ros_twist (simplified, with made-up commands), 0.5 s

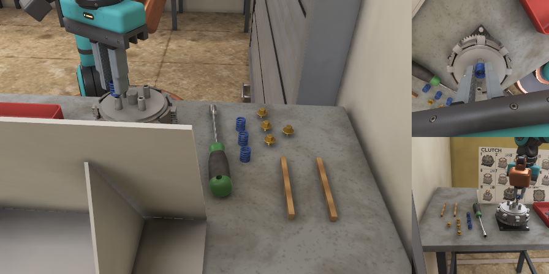R 577 162 122, 0 0 -100, -57 -82 0, 16. Camera 1064 285 391, -79 2 -61, 3 100 0

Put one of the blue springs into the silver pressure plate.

twist: {linear: {x: 0.000, y: 0.000, z: -0.042}, angular: {x: 0.00, y: 0.00, z: 0.00}}
gripper: {position: 0.000}
